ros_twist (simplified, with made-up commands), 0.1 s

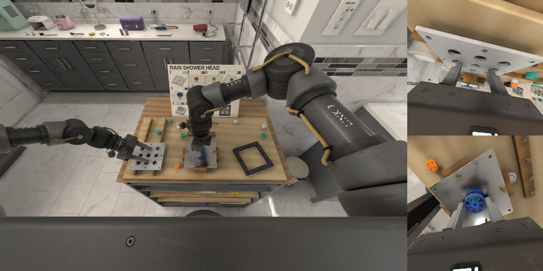R 442 14 82, 0 1 -100, 96 -27 0, 47. L 439 279 42, -1 -71 -70, 100 -1 0, 58. Base. Head 0 54. Camera 123 0 645, 58 0 -81, 0 -100 0

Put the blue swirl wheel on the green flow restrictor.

right_twist: {linear: {x: -0.008, y: 0.004, z: -0.023}, angular: {x: 0.00, y: 0.00, z: 0.00}}
right_gripper: {position: 0.042}
left_twist: {linear: {x: 0.000, y: 0.000, z: 0.000}, angular: {x: 0.00, y: 0.00, z: 0.00}}
left_gripper: {position: 0.048}
cmd_vel: {linear: {x: 0.000, y: 0.000}, angular: {z: 0.00}}
head: {pan: 0.00, tilt: 0.00}
